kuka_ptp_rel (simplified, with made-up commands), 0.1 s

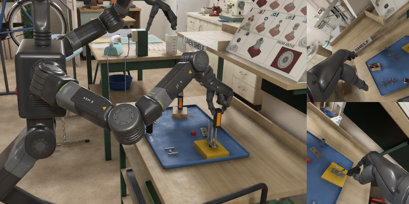R joints 72 49 -41 88 56 -85 22, 596 -340 187, 2 0 -100, 100 3 2, 7, tips 15 31 124, 15 62 125, 6 45 63, -10 43 56, -22 42 51. L joints 115 15 -59 80 69 -113 57, 498 47 425, 0 0 -100, -100 0 0, 96, tips 15 12 123, 21 -106 124, 4 -106 125, -13 -107 122, -28 -104 102. Torso joints 264. Base. Camera 82 -1329 638, 25 90 -36, 96 -27 1

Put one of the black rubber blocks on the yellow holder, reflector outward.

R: GRIP(0.0)
